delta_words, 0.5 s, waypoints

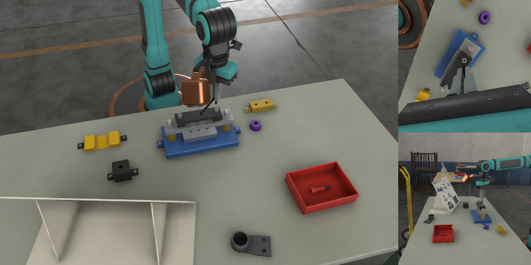R 32 627 721, 0 100 0, 85 0 -52, 5. Base. Camera 810, -2 74 67, 100 3 0

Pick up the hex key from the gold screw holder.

R right 1 down 13 tipaway 0 close 5 B500500500
